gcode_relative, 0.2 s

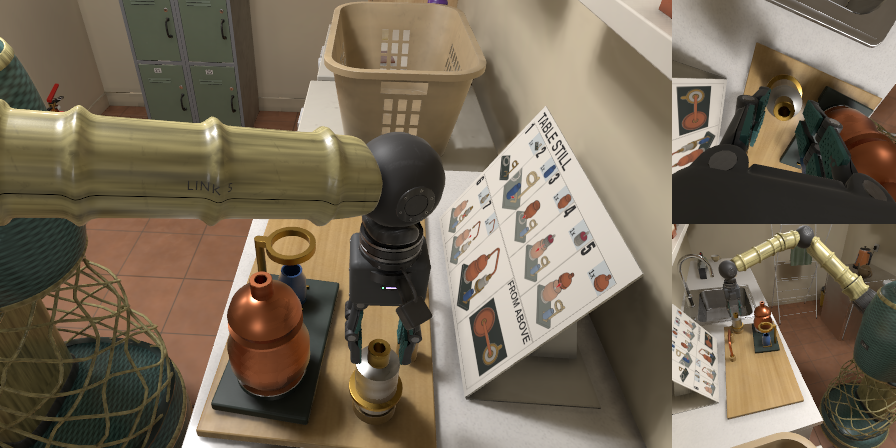R 824 -365 162, 0 0 -100, -100 -6 0, 46. Camera 798 -752 647, -6 78 -63, 100 8 1

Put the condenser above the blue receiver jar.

G91 G1 X-0.2 Y-0.1 Z-13.1 A0.0 B0.0 C0.0 S45.5
